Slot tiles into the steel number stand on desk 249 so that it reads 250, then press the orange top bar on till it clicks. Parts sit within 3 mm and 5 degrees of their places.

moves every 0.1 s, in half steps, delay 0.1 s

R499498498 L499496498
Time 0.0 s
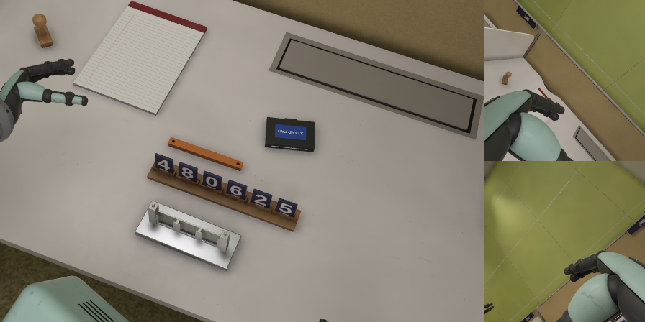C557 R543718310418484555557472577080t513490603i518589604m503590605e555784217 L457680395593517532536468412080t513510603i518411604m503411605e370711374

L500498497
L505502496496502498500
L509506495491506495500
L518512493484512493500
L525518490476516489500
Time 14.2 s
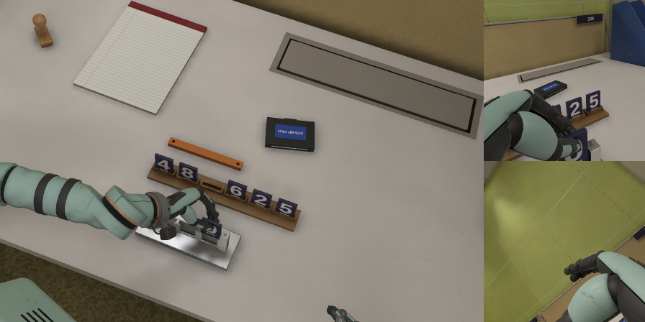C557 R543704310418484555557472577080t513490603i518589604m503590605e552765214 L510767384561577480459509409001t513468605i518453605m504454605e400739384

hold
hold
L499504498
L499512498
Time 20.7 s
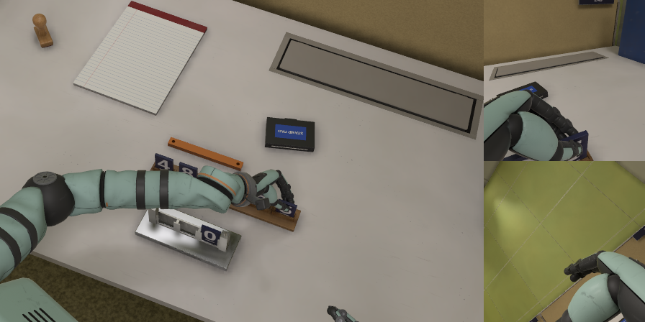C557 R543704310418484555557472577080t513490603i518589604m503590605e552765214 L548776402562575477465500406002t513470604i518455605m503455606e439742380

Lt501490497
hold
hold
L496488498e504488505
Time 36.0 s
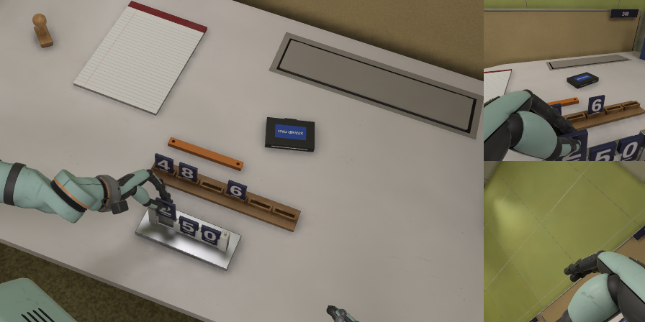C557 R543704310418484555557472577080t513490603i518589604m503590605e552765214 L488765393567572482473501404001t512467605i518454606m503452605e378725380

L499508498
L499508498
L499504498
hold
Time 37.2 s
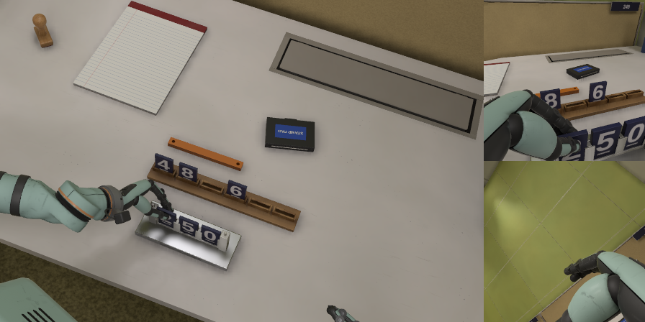C557 R543704310418484555557472577080t513490603i518589604m503590605e552765214 L488774393566573481472500404001t512467605i518454606m503452605e379732378

Lt500501500i500499500m500499500
Lt500501500i499498500m500498500
Lt500501500i499498500m500497500
Lt500502500i500497500
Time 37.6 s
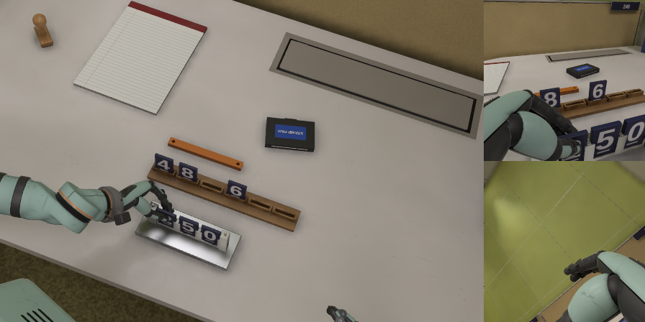C557 R543704310418484555557472577080t513490603i518589604m503590605e552765214 L488775393566573481472500404005t512469605i517452606m504451604e379733378

Lt500506500i500493500m500493501
Lt501508499i500492499m500488501
Lm500488501
Li500497499m500497500
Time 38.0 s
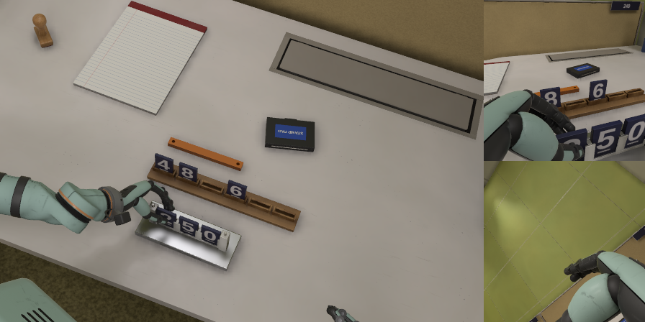C557 R543704310418484555557472577080t513490603i518589604m503590605e552765214 L488775393566573481472500404021t512476605i517445606m504440605e379733378

Lt500501500m500503500
Li500501500m500505500
hold
hold
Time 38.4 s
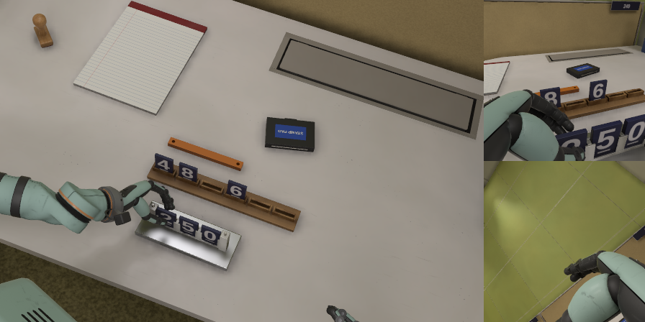C557 R543704310418484555557472577080t513490603i518589604m503590605e552765214 L488775393566573481472500404020t512477605i517445605m504444605e379733378

hold
L499486498
L499472498
L500452500
L503438503t500503500i500497500m500498500e506452513
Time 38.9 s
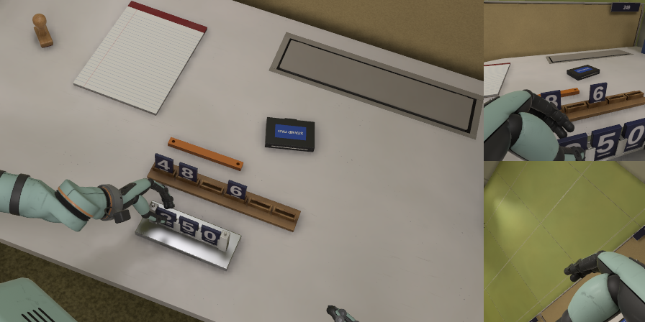C557 R543704310418484555557472577080t513490603i518589604m503590605e552765214 L488769393566573481473500404020t512477605i517445605m504444605e379729379

L512440524502502509500t500506500i500494500m500494500e519450521
L522450549505502516500e537462524
L532470575508502522500
L540488591508504527500
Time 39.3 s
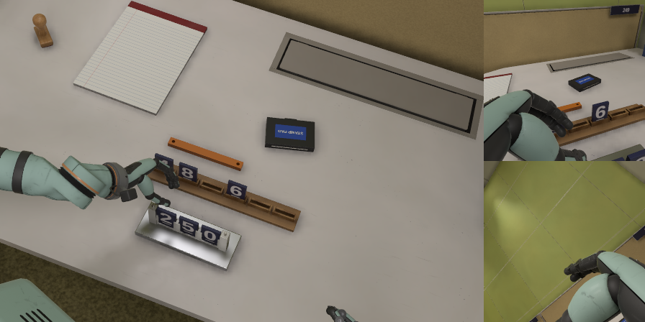C557 R543703310418484555557472577080t513490603i518589604m503590605e552765214 L491760401560578483472501404030t512482605i517439605m504439605e386720384

L545496597508504529500
L545496597511502530500
L542498594511502530500
L540504591510502528500
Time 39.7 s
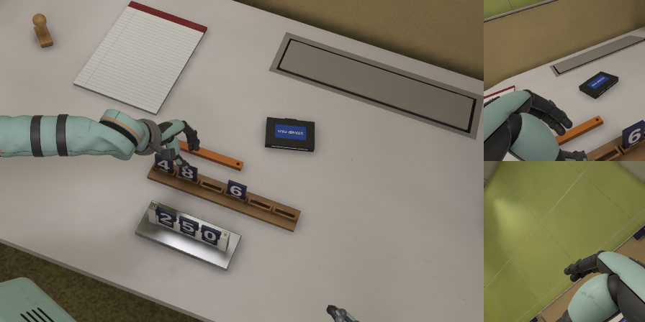C557 R543704310418484555557472577080t513490603i518589604m503590605e552765214 L501760423540590486469500405032t512483605i517439605m504438605e405720389

L534520575509502524500
L525540557509502518500
L513556533508500509500
L504560512
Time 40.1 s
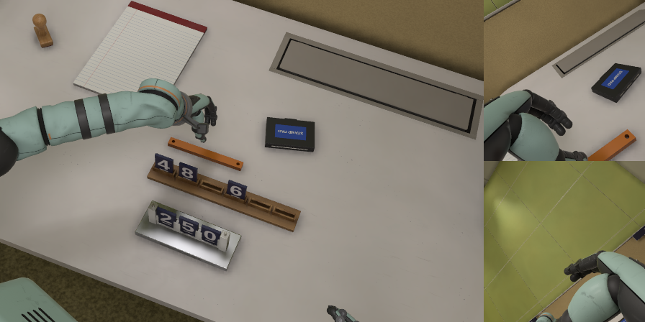C557 R543704310418484555557472577080t513490603i518589604m503590605e552765213 L507767438525596490466499406032t512483605i517439605m504438605e420724389

L500548503
L497530500
L497514497
hold
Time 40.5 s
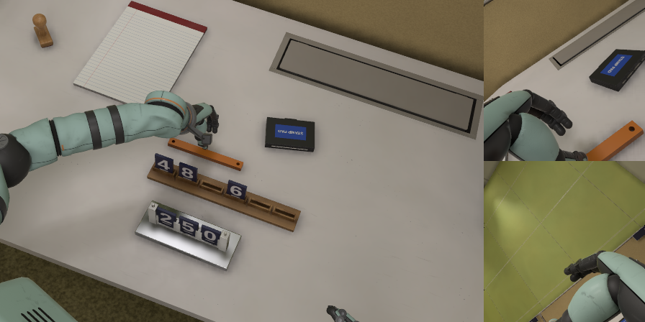C557 R543704310418484555557472577080t513490603i518589604m503590605e552765213 L508776439525596491467500406032t512483605i517439605m504438605e421728389

hold
hold
L496504498
L495512497
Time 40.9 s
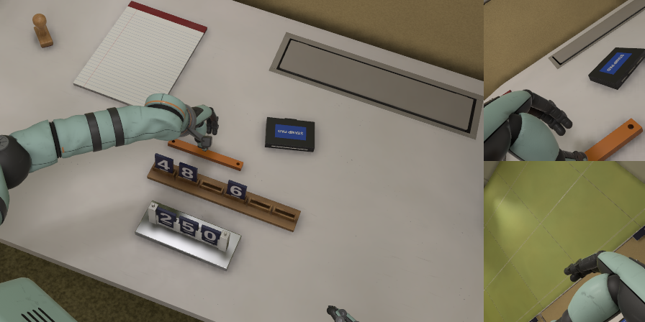C557 R543704310418484555557472577080t513490603i518589604m503590605e552765213 L507777439525596491467500406032t512483605i517439605m504438605e421728388

L495524497501500502500
L493532495
L493534495
L495532497
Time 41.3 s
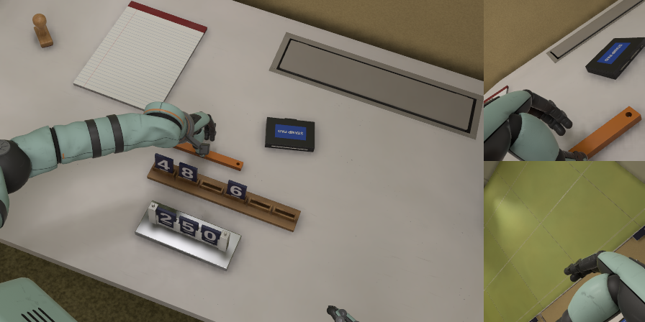C557 R543704310418484555557472577080t513490603i518589604m503590605e552765213 L506784439524597492467500406032t512483605i517439605m504438605e421732388

L496522498
L497514497
L499506498
L499500498
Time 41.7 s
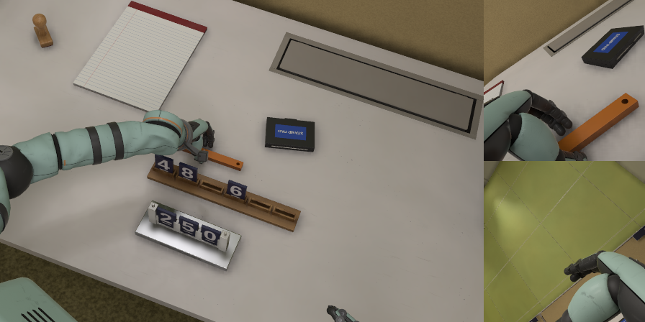C557 R543704310418484555557472577080t513490603i518589604m503590605e552765213 L506788439524597492467500406031t512483605i517439605m504439605e421734387

hold
hold
Lt500496500i500503500m500503500
Lt500493500i500505500m500505500
Li500505500
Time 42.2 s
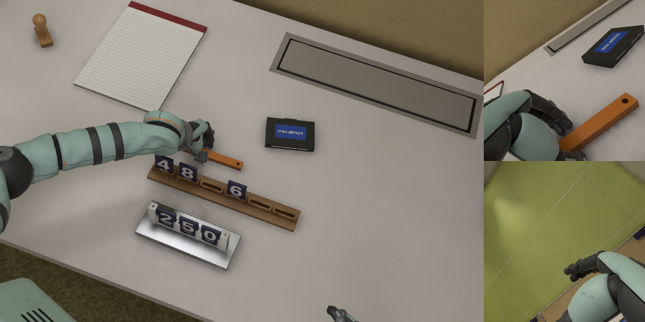C557 R543704310418484555557472577080t513490603i518589604m503590605e552765214 L506788439524597492467500406026t512480605i517441605m504441605e421734387

Lt500495500i500505500m500505500
Lt500496500i500505500m500504500
Lt500495500i500505500m500504500
Lt500495500i500505500m500504501
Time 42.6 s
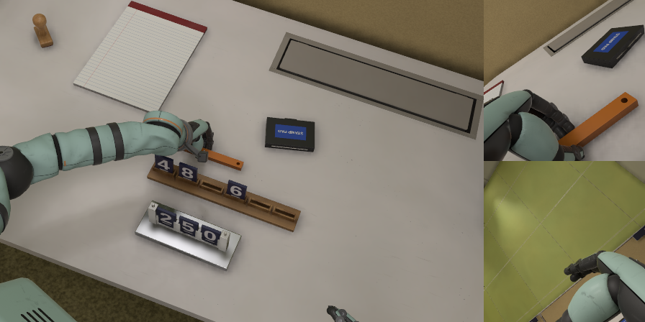C557 R543704310418484555557472577080t513490603i518589604m503590605e552765214 L506788439524597492467500406016t513475605i517447606m504446605e421734387

Lt500500499i501500500m500504501
Lt500495499i500503499m500500499
Lt501490497i500506498m500500499
Lt501486496i499508497m500502498
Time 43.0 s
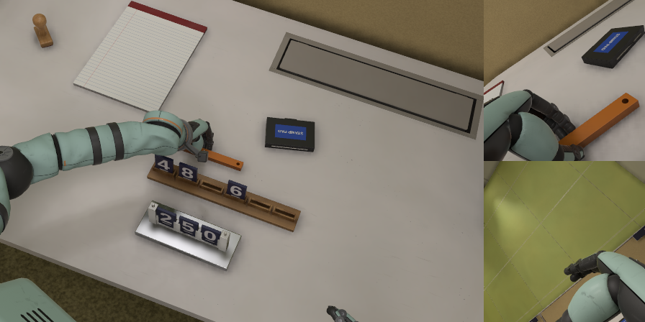C557 R543704310418484555557472577080t513490603i518589604m503590605e552765214 L506788438524597492467500406014t512474605i518447606m504447605e421734387

Lt501488496
hold
hold
L499488498i500508498
L499474498
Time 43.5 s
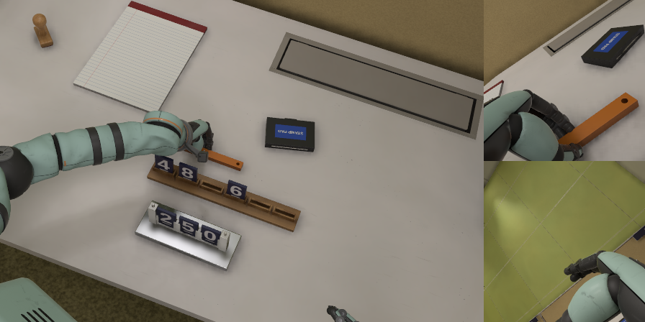C557 R543704310418484555557472577080t513490603i518589604m503590605e552765214 L506788438524597492467500406013t512473604i517447605m504446604e421733387

L499454498
L499434498e496466511
L499414498
L497404497
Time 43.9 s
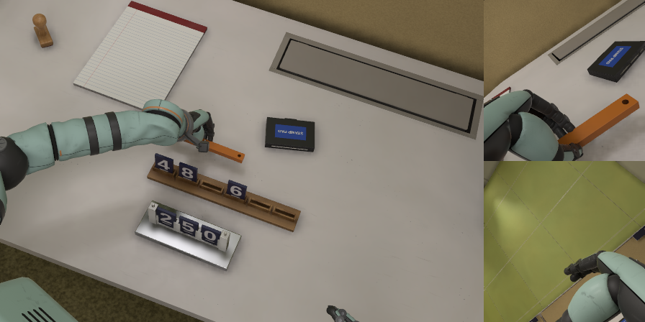C557 R543704310418484555557472577080t513490603i518589604m503590605e552765214 L506775439524597492467500406013t512473604i518447606m504446605e419727389

L497406487
L495420471498502501500
L491442448
L488466428
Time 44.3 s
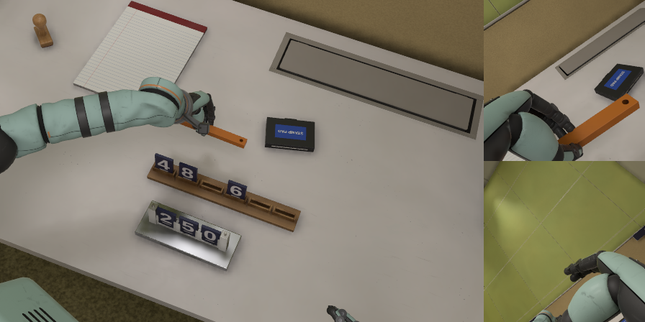C557 R543704310418484555557472577080t513490603i518589604m503590605e552765214 L505758432524597492467500406013t512473604i518447606m504446605e415719390

L486484412
L485494402
L486498396497502500500
L486498396
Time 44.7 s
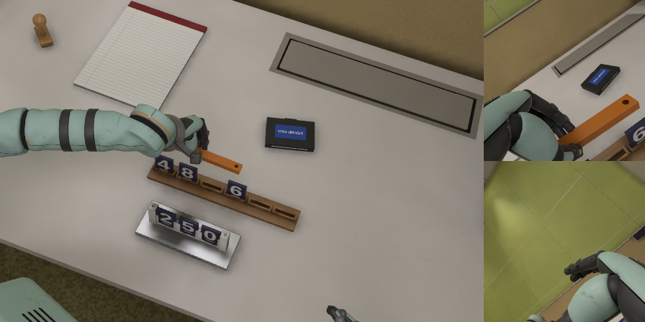C557 R543704310418484555557472577080t513490603i518589604m503590605e552765214 L502756412524597492466501406013t512473604i518447606m504446605e408717390

L484498397e493490501
L485502402498502501500e500492500
L490512423
L493522449
